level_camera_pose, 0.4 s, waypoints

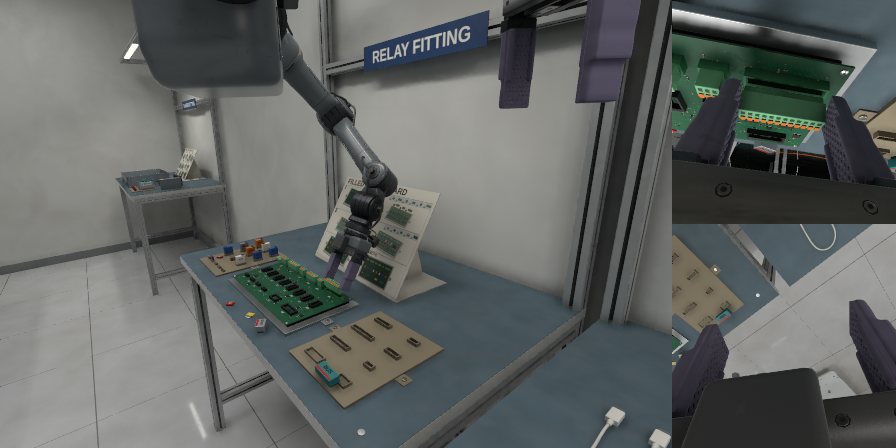R 194 -19 339, 0 100 0, 13 0 -99, 94. L -13 391 835, -41 87 -29, 58 0 -82, 62. Base. Camera 443, -1 28 96, 100 4 0
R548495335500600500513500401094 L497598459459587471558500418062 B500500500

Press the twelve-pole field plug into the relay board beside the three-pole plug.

L497599459457585470558500418052 B500500499
